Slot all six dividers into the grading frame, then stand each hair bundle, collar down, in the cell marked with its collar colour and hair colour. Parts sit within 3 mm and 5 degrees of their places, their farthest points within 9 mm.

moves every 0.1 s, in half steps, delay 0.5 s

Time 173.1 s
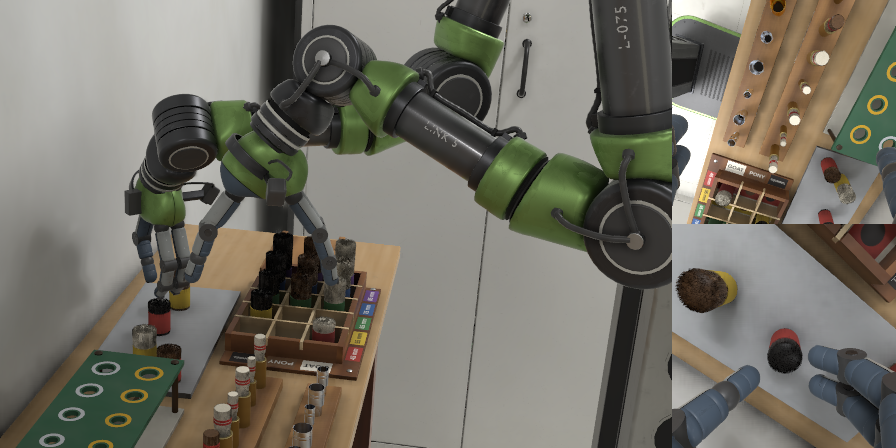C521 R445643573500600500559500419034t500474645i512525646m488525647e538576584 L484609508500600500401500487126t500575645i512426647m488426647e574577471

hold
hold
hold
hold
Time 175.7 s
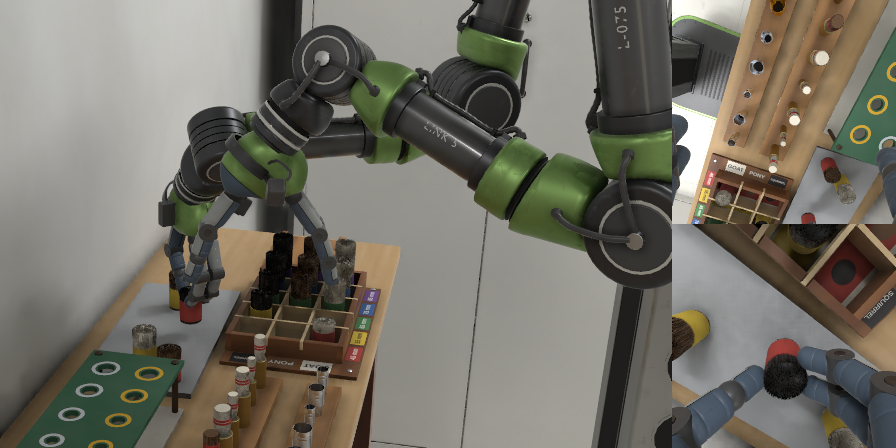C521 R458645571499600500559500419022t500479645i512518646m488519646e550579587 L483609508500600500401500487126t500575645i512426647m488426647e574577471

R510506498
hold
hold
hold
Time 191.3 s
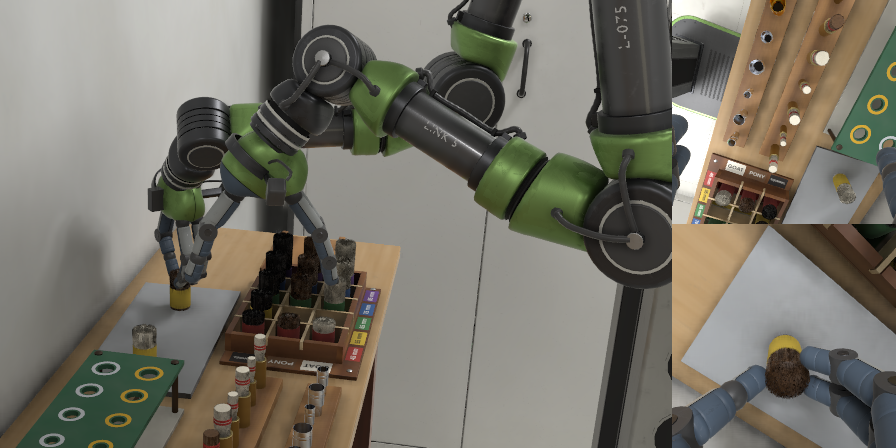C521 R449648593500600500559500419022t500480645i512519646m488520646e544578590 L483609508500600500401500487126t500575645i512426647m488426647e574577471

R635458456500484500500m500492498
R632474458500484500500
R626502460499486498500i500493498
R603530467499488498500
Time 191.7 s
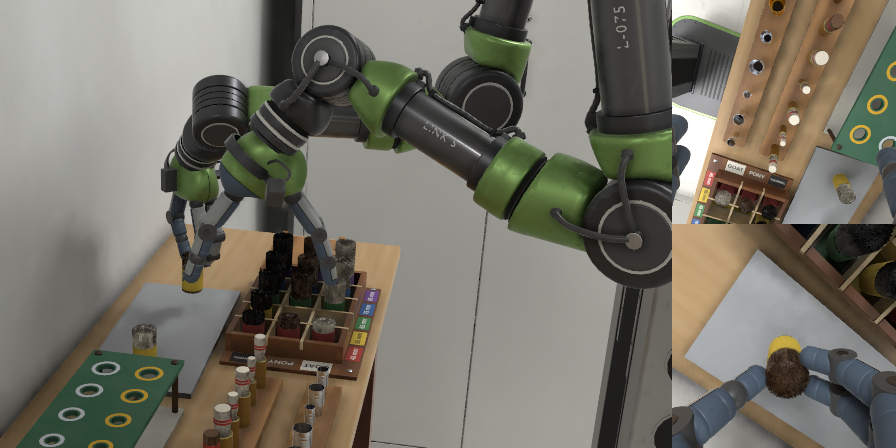C521 R456640591500600500562500421022t500480645i512519646m488520646e552579591 L483609508500600500401500487126t500575645i512426647m488426647e574577471

R569550479
R537550489
R516534496
hold
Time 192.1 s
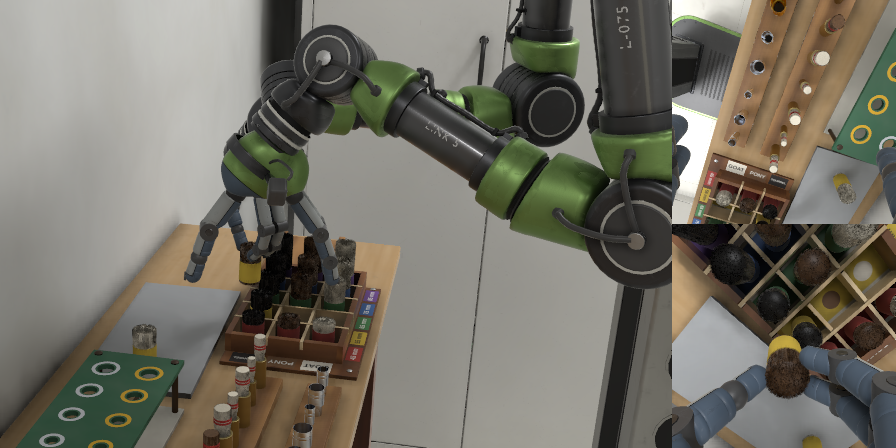C521 R480633583499600500569501428022t500481645i512519646m488519646e577580597 L484609508500600500401500487126t500575645i512426647m488426647e574577471

hold
hold
hold
R502518499
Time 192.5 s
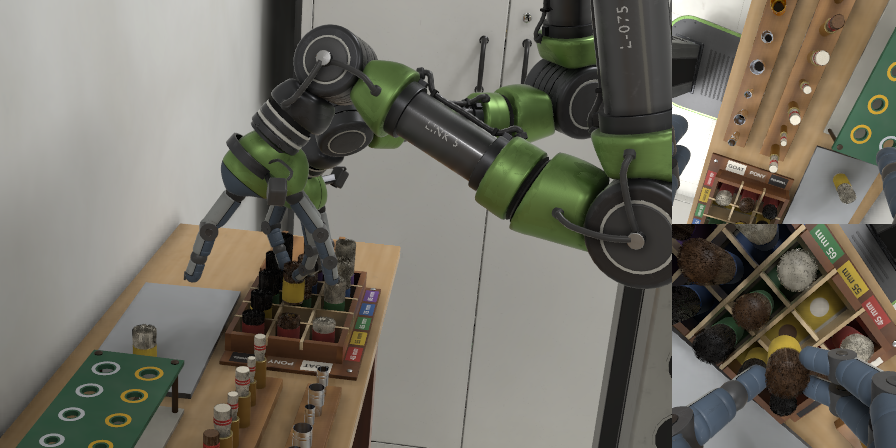C521 R491639579500600500572500431022t500481645i512519646m488519646e583579600 L484609508500600500401500487126t500575645i512426647m488426647e574577471

R500536500
R500544500
R500538500
R500528500
R502520499
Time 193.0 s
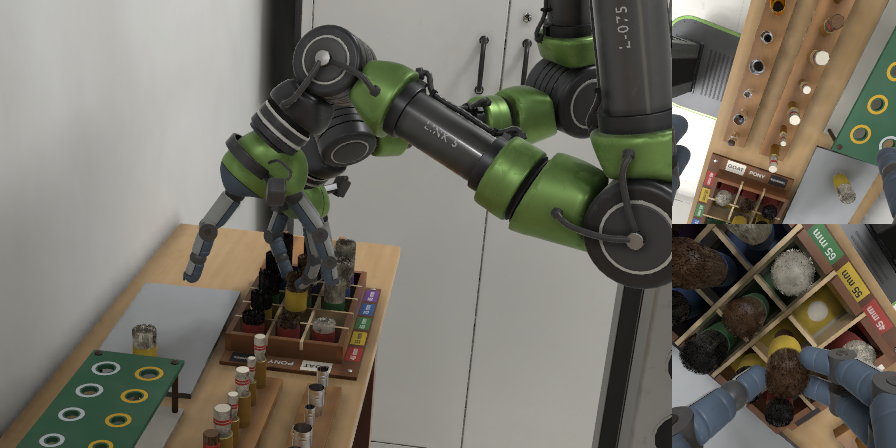C521 R492641579500600500572500431022t500481645i512519646m488519646e583579601 L483609508500600500401500487126t500575645i512426647m488426647e574577471

R502512499
hold
hold
hold
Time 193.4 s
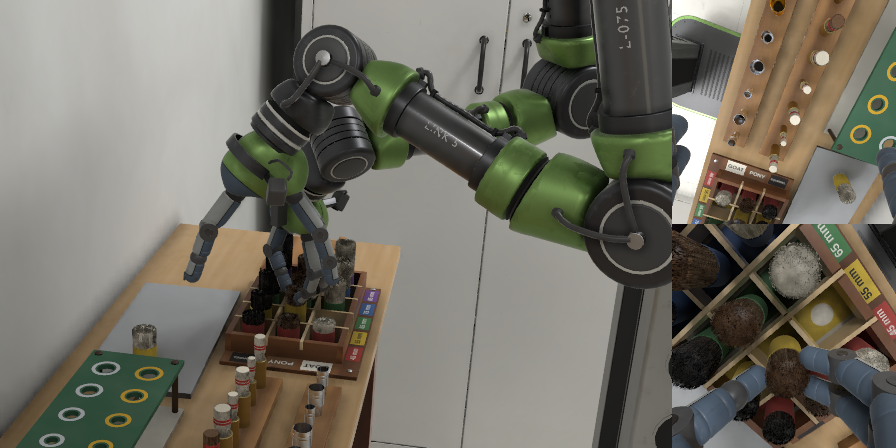C521 R491647579500600500572500431022t500481645i512519646m488519646e583579600 L484609508500600500401500487126t500575645i512426647m488426647e574577471

Rt500504499i500496499m500496499
Rt500500501i500500501m500499500
Rt500499500i500502500m500502500
Rt500498500i500503500m500503500
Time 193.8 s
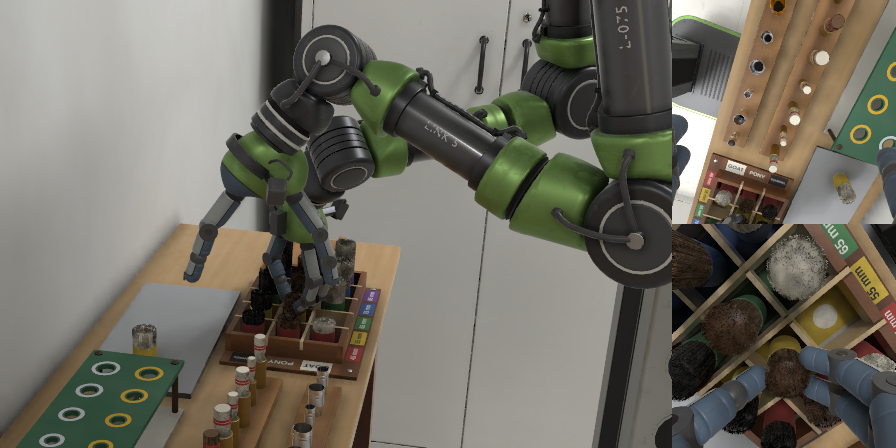C521 R491649579500600500572500431022t500481645i512519646m488519646e582579600 L484609508500600500401500487126t500575645i512426647m488426647e574577471

Rt500497499i500504499m500504500
Ri500503500
Rt500498500
Rt500498500i500502500m500502500
R500486500t500498501
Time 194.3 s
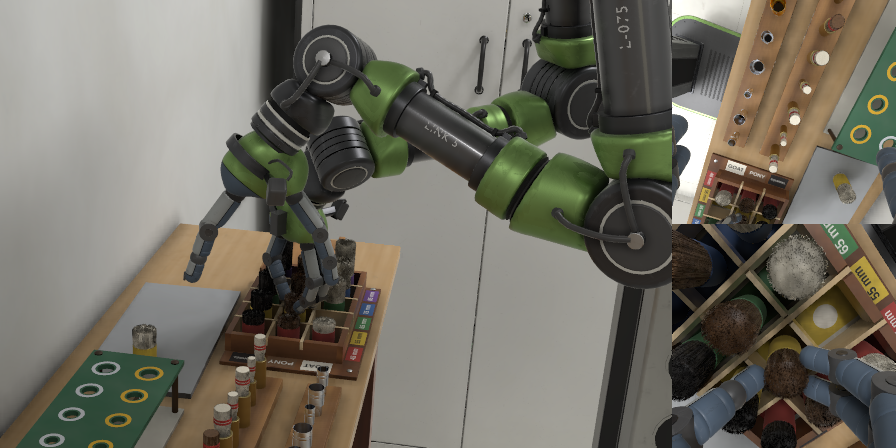C521 R491649579500600500572500431024t500479645i512520647m488520646e582579600 L484609508500600500401500487126t500575645i512426647m488426647e574577471

R500466500
R484458487500502500500i500501501
R454466467500506500500
R423478447500508500500
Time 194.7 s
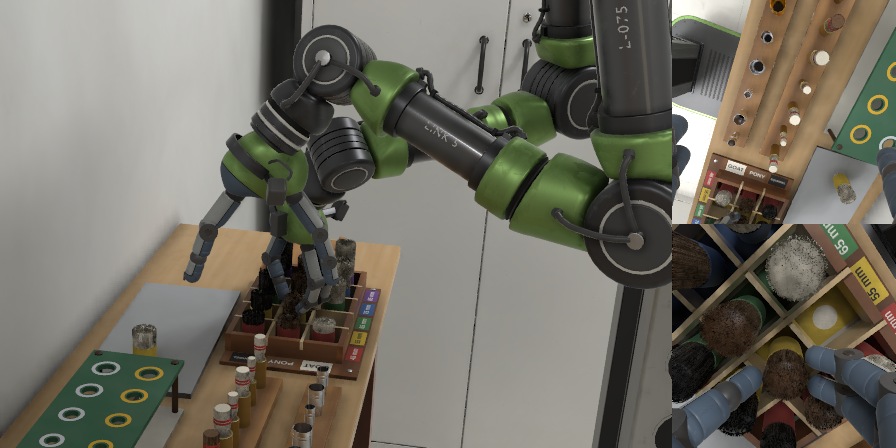C521 R491650579500600500572500431031t500476645i512523646m488524647e582579600 L484609508500600500401500487126t500575645i512426647m488426647e574577471

R402490434500510500500
R393494429500510500500
R393496427500512500500
R393496427500512500500
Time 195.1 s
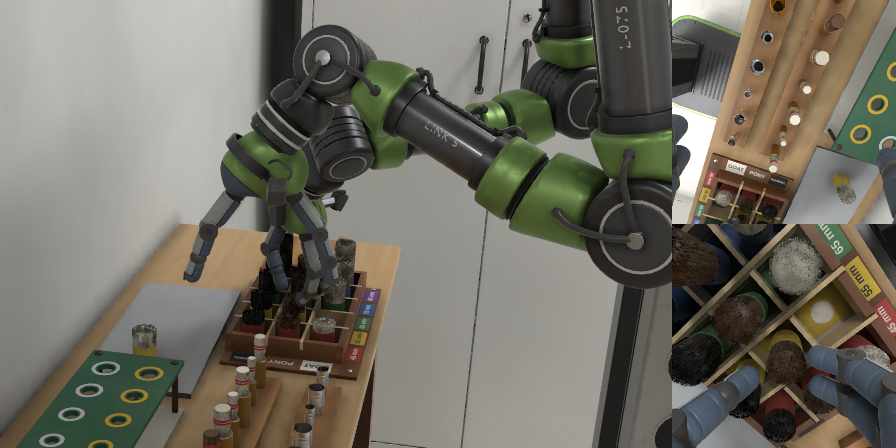C521 R489644577500600500572500430034t500474646i512525647m488525647e580579599 L484609508500600500401500487126t500575645i512426647m488426647e574577471

R395496426500512500500
R395494428501510502500
R398494429499510503500
R408494438499510503500
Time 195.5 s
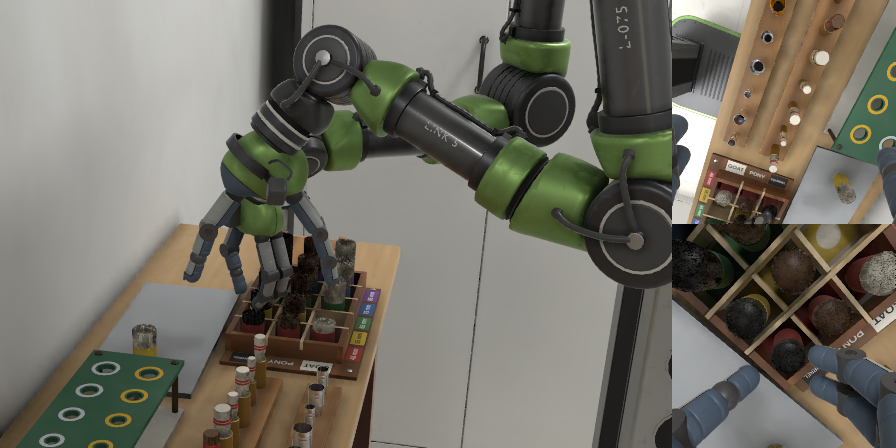C521 R475643568500600500568500427034t500474646i512525647m488525647e567580593 L483609508500600500401500487126t500575645i512426647m488426647e574577471

R425496448498508501500
R449496465500506500500
hold
hold
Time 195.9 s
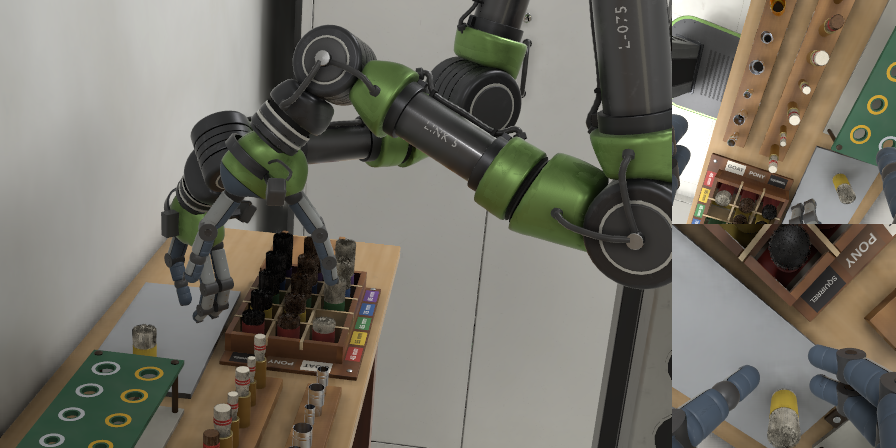C521 R457643556500600501563500422034t500474646i512525647m488525647e547578583 L483609508500600500401500487126t500575645i512426647m488426647e574577471

hold
hold
hold
R501514502
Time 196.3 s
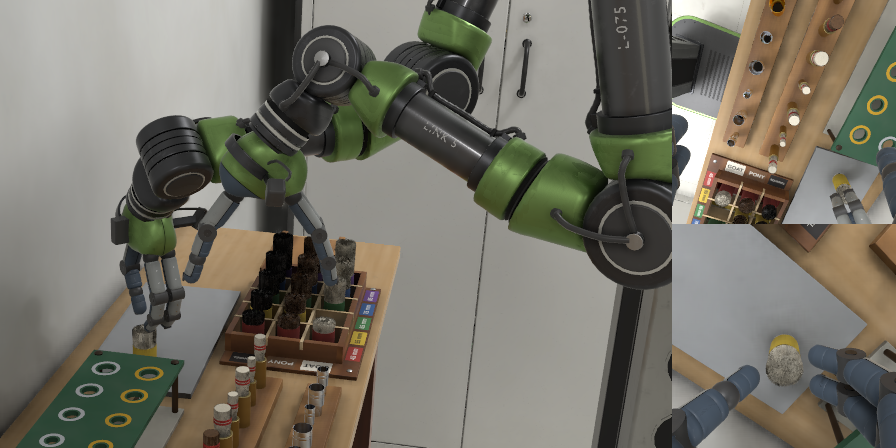C521 R445643547500600500559500420034t500474646i512525647m488525647e530571574 L483609508500600500401500487126t500575645i512426647m488426647e574577471

R501526502
R501536502
R503534501
R503524501
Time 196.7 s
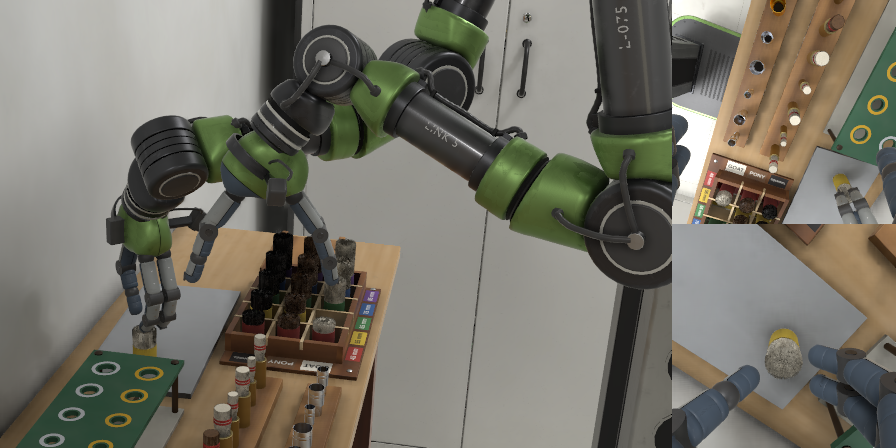C521 R444642547500600500559500419034t500474646i512525647m488525647e530571573 L484609508500600500401500487126t500575645i512426647m488426647e574577471

hold
hold
hold
hold
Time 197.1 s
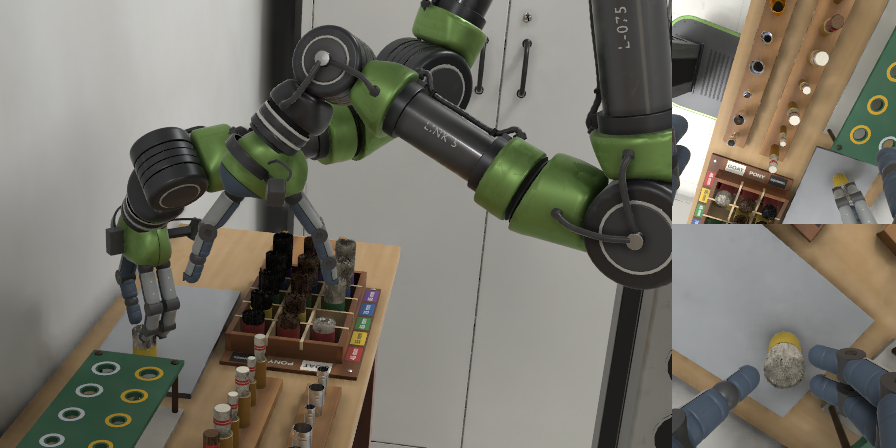C521 R444647547500600500559500419034t500474646i512525647m488525647e529571573 L483609508500600500401500487126t500575645i512426647m488426647e574577471

Rt500505500i500494500m500495500
hold
Rt500505500i500494500m500495500
Rt500505500i500494500m500495500
Rt500501500i500497500m500495500
Rt500502499i500497499m500499499
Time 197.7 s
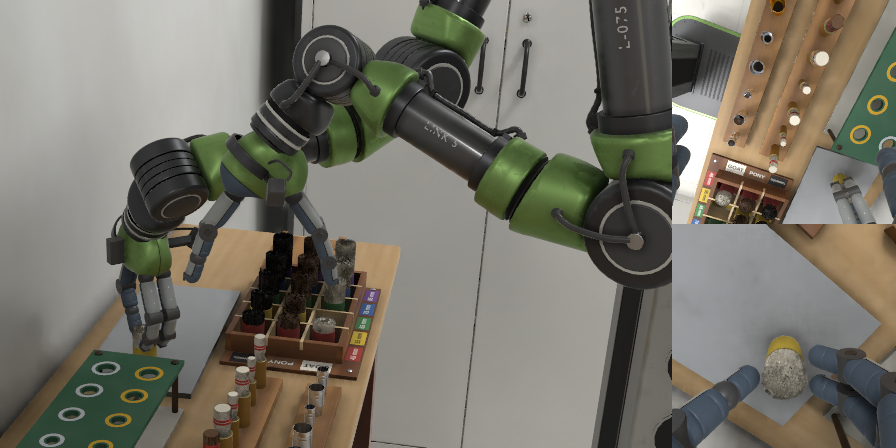C521 R444649547500600500559500419034t500474646i512525647m488525647e528570573 L483609508500600500401500487126t500575645i512426647m488426647e574577471

Rt500507498i500495498m500496499
Rt500511496i500492497m500494498
R505490502t500512496i500491497m500492498
R510472504i500490497m500491497
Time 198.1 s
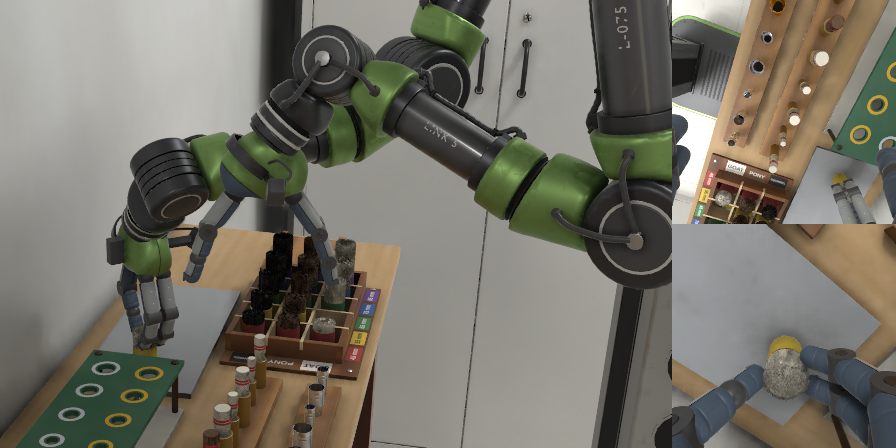C521 R444649547500600500559500420024t500479646i512519648m488519647e528570573 L483609508500600500401500487126t500575645i512426647m488426647e574577471

R533460517500498500500
R566458534500494500500
R598462549500492500500
R616464559500490500500
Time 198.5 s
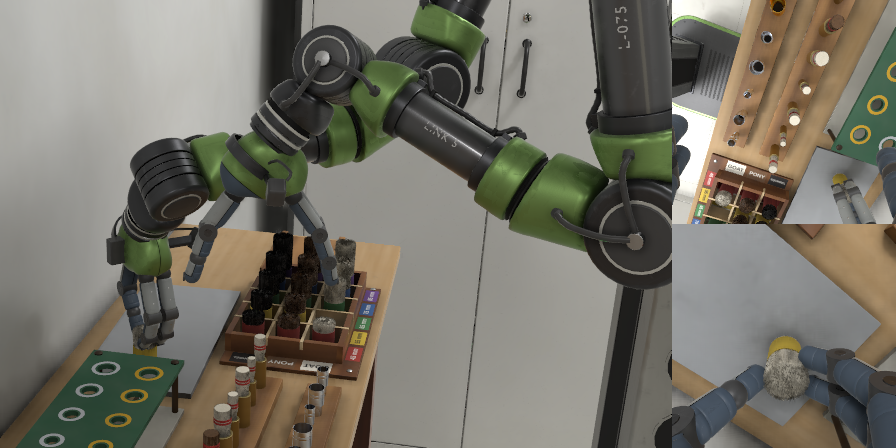C521 R444649548500600500559500420022t500481645i512519647m488519647e528570573 L483609508500600500401500487126t500575645i512426647m488426647e574577471

R622466563500490500500
R624466562500490500500
R622468563500490500500
R624468562500490500500
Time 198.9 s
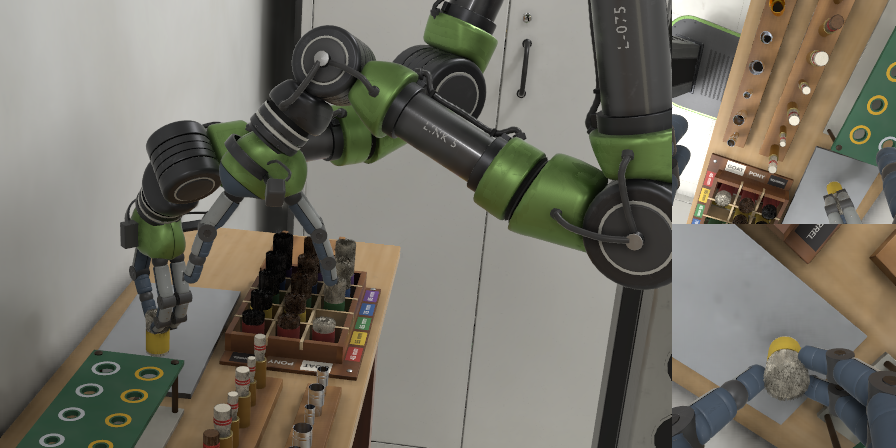C521 R450644550500600500561500421021t500481645i512518647m488519647e534573576 L483609508500600500401500487126t500575645i512426647m488426647e574577471

R622468563499490498500
R624468562499490498500
R619482560500490500500
R611510555500490500500
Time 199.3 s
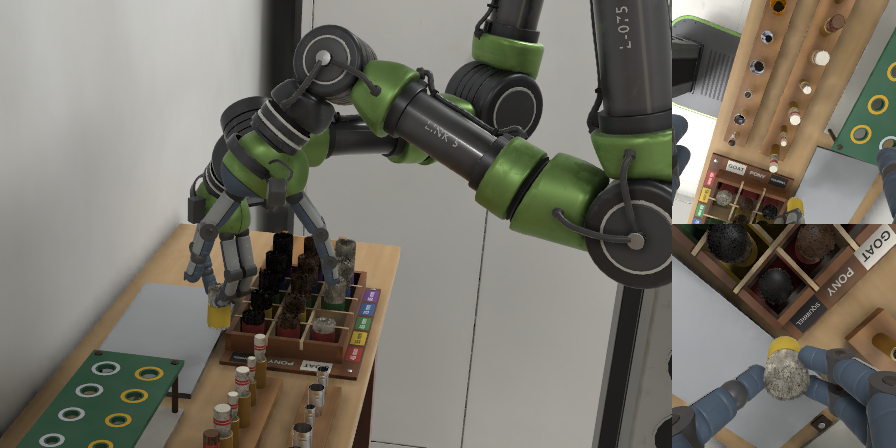C521 R469638560499600500565501424021t500481645i512518647m488519646e554580587 L484609508500600500401500487126t500575645i512426647m488426647e574577471

R589536544500492500500
R557554529
R529550514
hold
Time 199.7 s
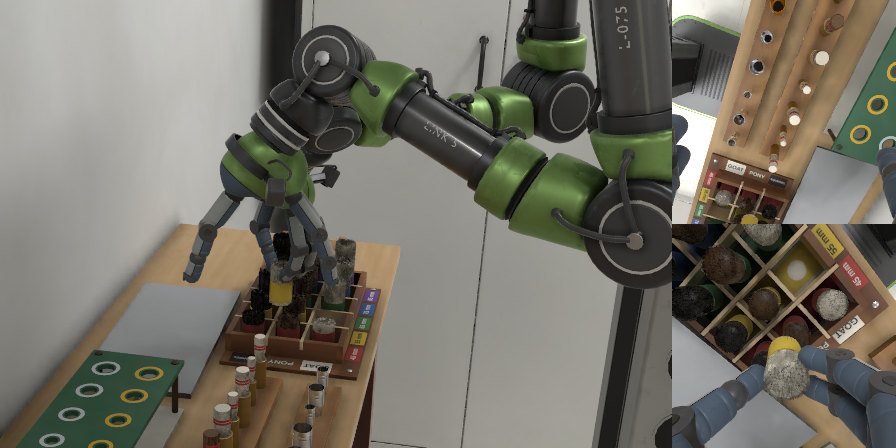C521 R492633571500600500570500428021t500481645i512518647m488519646e580579601 L483609508500600500401500487126t500575645i512426647m488426647e574577471

hold
R502504499
hold
hold
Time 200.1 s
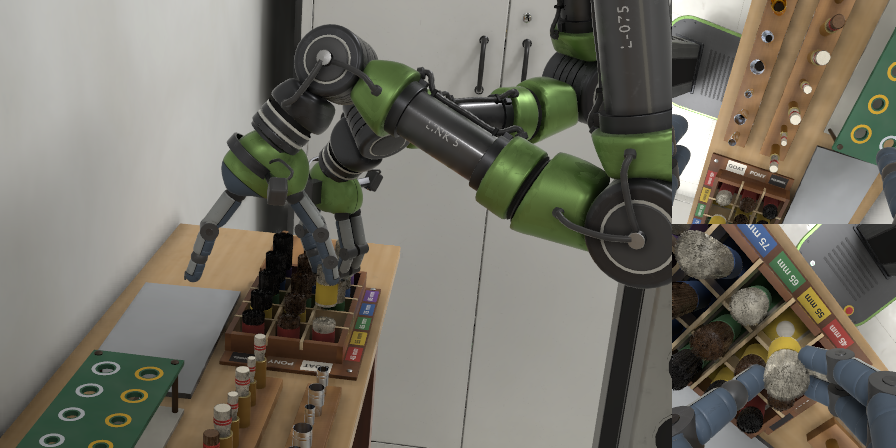C521 R503638577499600500572500431021t500481645i512518647m488519646e590576607 L484609508500600500401500487126t500575645i512426647m488426647e574577471

R501518502
R501534502
R501544502
R500538500
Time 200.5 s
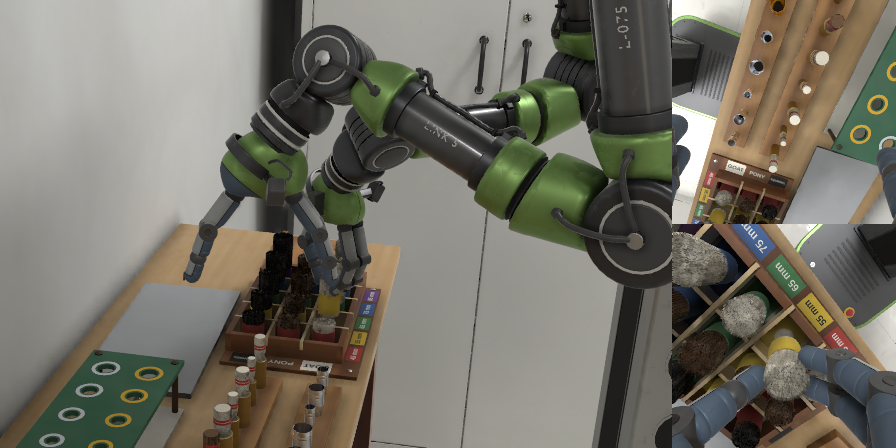C521 R503641577500600500572500431021t500481645i512518647m488519646e591576607 L483609508500600500401500487126t500575645i512426647m488426647e574577471

R502530499
R502520499
R502512499
hold
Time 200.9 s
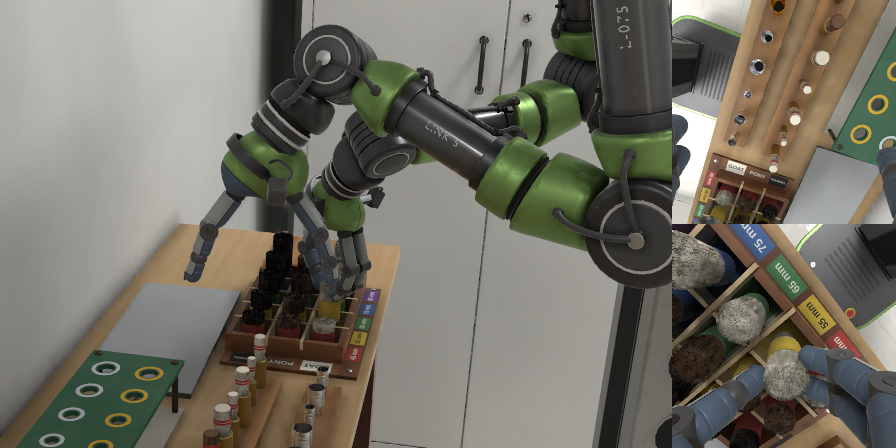C521 R503646578500600500572500431021t500481645i512518647m488519646e591576607 L484609508500600500401500487126t500575645i512426647m488426647e574577471

hold
hold
Rt500505499i500495499m500496499
Rt500501500i500500501m500500501
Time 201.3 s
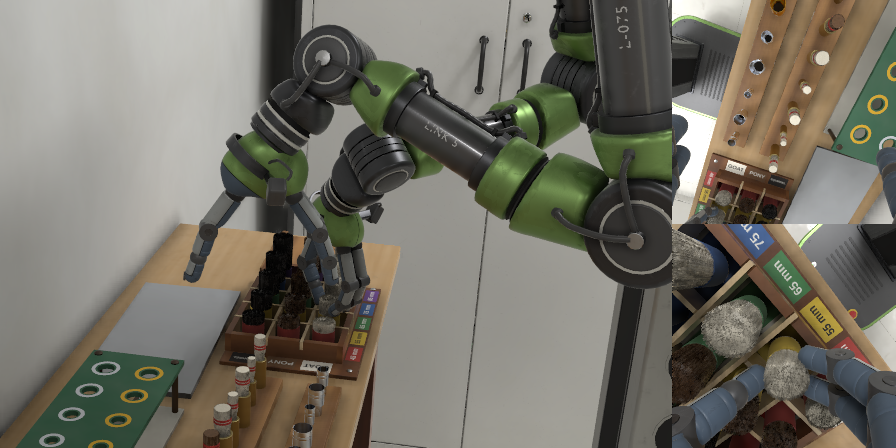C521 R503650577500600500572500431021t500481645i512518647m488519646e590576607 L484609508500600500401500487126t500575645i512426647m488426647e574577471

Rt500499500i500502500m500502500
Rt500497500i500503500m500503500
Rt500496499i500504499m500504499
Rt500495500i500505500m500504500
Rt500497500i500504500
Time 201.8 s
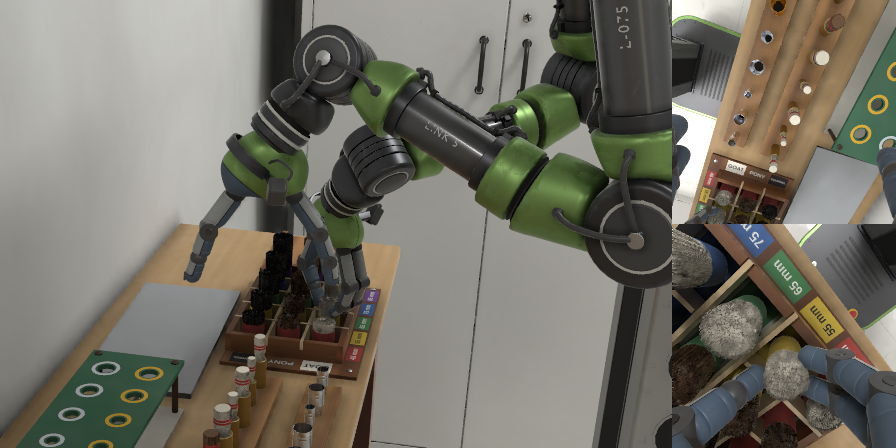C521 R503650577500600500572500431022t500480645i512519647m488519647e590576607 L484609508500600500401500487126t500575645i512426647m488426647e574577471

hold
R500488500
R500470500
R498442505500506500500i500500499
R492416512500514500500
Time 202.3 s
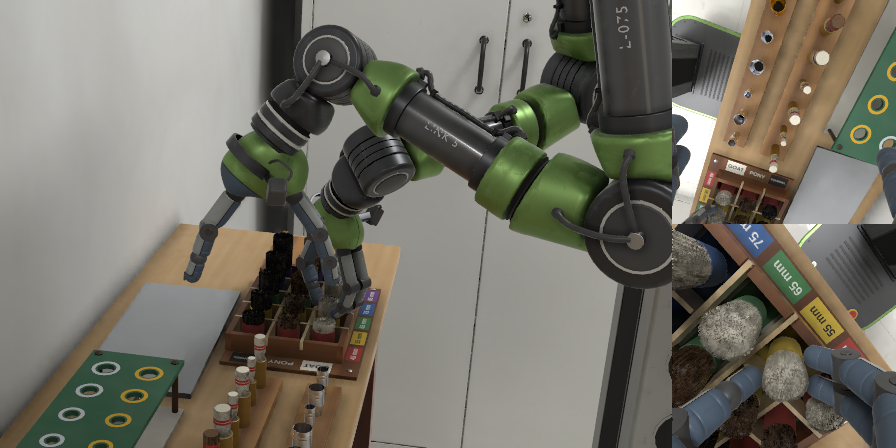C521 R503650577500600500572500431031t500476645i512523647m488523646e590576607 L484609508500600500401500487126t500575645i512426647m488426647e574577471

R487396520500524500500
R482386525500532500500
R481384527502536499500
R479384528502538499500
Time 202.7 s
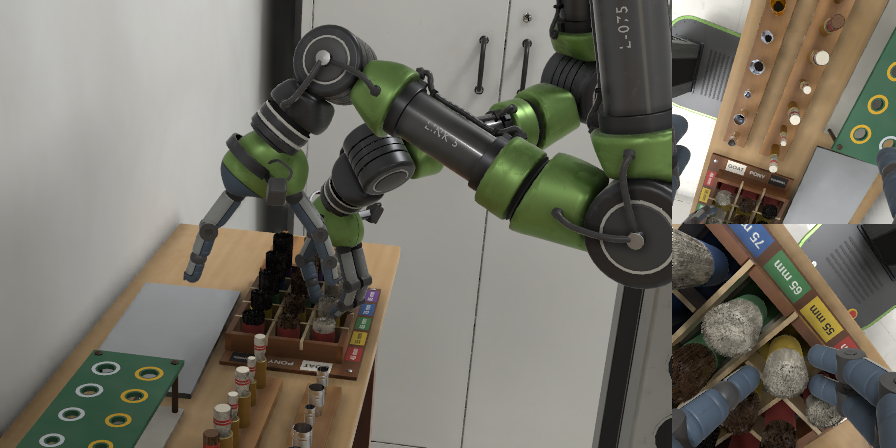C521 R503647577500600500572500431034t500474645i512525647m488525647e590576607 L484609508500600500401500487126t500575645i512426647m488426647e574577471

R482396525502534499500
R486414519500528500500
R493442514499518498500
R497468508
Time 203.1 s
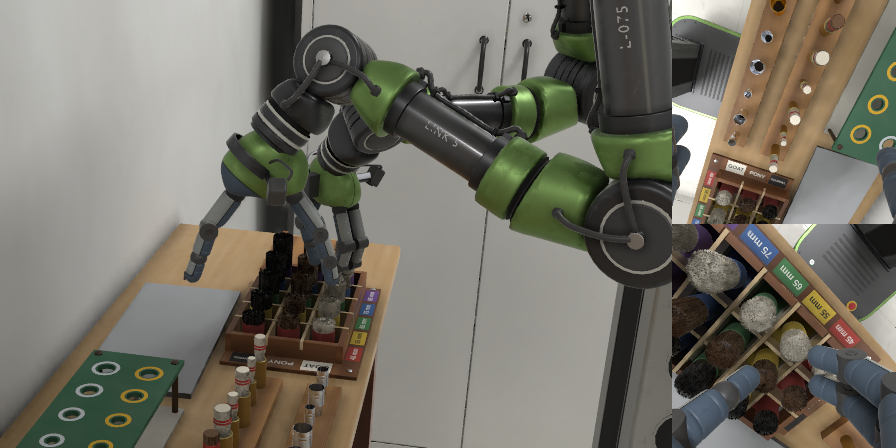C521 R501634580499600499564500423034t500474645i512525646m488525647e590576605 L484609508500600500401500487126t500575645i512426647m488426647e574577471

R500486504502504499500
hold
hold
R502500499500500500500
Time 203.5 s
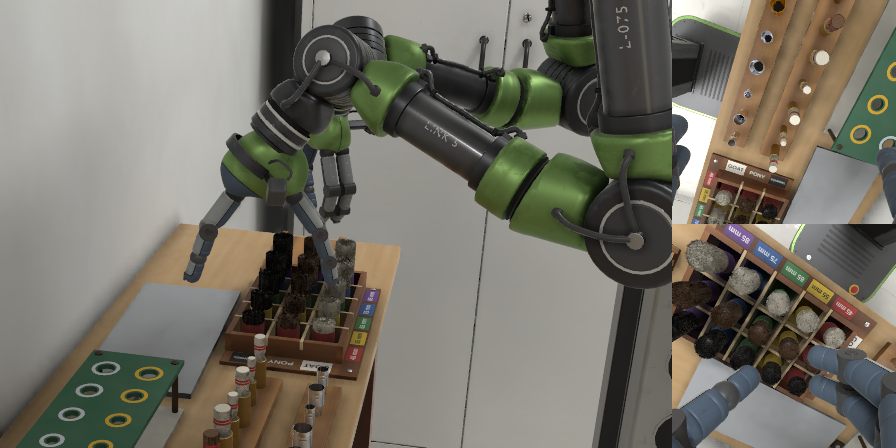C521 R498616584499600500548500412034t500474645i512525646m488525647e585578601 L484609508500600500401500487126t500575645i512426647m488426647e574577471

hold
hold
hold
hold
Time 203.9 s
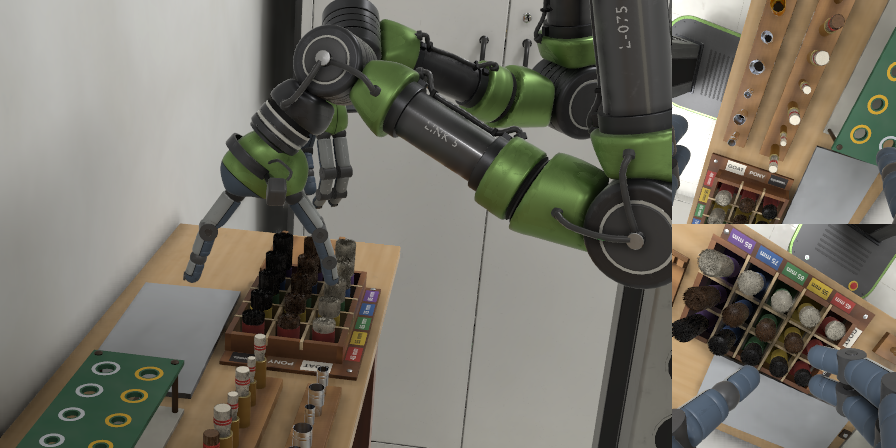C521 R497612585500600500544500410034t500474645i512525646m488525647e583579600 L484609508500600500401500487126t500575645i512426647m488426647e574577471

hold
hold
hold
hold
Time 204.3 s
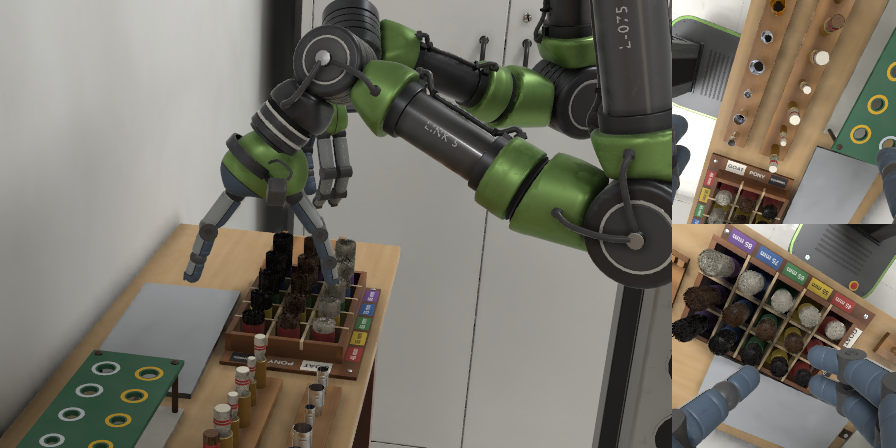C521 R498612585500600500544500410034t500474645i512525646m488525647e583579600 L484609508500600500401500487126t500575645i512426647m488426647e574577471

hold
hold
hold
hold
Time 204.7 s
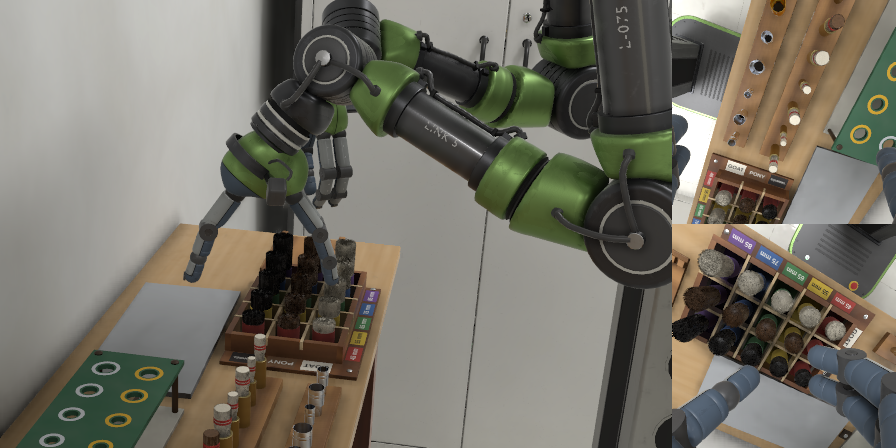C521 R498612585500600500544500410034t500474645i512525646m488525647e583579600 L484609508500600500401500487126t500575645i512426647m488426647e574577471

done
